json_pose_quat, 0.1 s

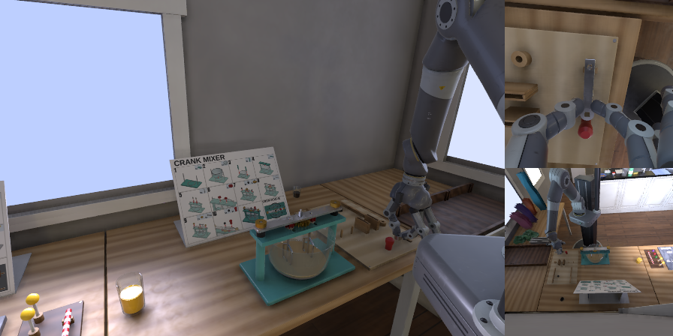R 496 20 859, 0 0 -100, -83 -56 0, 7, tips 0 -18 175, 30 108 170, 0 12 177, -30 110 168. Base. Camera -318 446 1342, 94 8 -32, 9 -100 1
{"arm": {"position": [0.496, 0.020, 0.859], "rotation": [0.001, -0.883, 0.469, -0.001], "gripper": 0.007, "thumb": [0.000, -0.018, 0.175], "index": [0.030, 0.108, 0.170], "middle": [0.000, 0.012, 0.177], "ring": [-0.030, 0.110, 0.168]}, "base": [0.000, 0.000, 0.000]}

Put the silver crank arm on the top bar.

{"arm": {"position": [0.493, 0.030, 0.899], "rotation": [0.002, -0.930, 0.368, -0.002], "gripper": 0.000, "thumb": [0.000, -0.001, 0.168], "index": [0.030, 0.105, 0.172], "middle": [0.000, -0.014, 0.164], "ring": [-0.030, 0.105, 0.172]}}
